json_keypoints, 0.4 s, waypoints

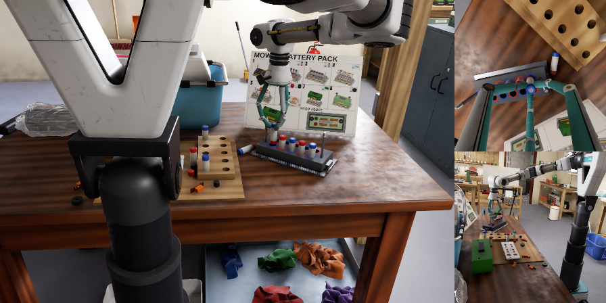R 631 -278 111, 0 0 -100, 96 27 0, 15, tips 0 -13 198, 12 7 199, -12 7 199. Base. Camera -447 -154 596, 88 2 -47, 3 -100 0
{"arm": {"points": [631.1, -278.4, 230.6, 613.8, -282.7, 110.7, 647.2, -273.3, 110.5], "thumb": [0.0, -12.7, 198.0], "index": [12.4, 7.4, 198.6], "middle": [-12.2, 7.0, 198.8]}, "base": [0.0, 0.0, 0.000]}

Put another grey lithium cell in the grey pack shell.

{"arm": {"points": [627.2, -276.5, 223.2, 620.9, -278.8, 103.0, 640.2, -273.4, 103.5], "thumb": [0.0, 4.1, 191.8], "index": [-11.7, -6.6, 187.1], "middle": [13.6, -7.9, 185.9]}}
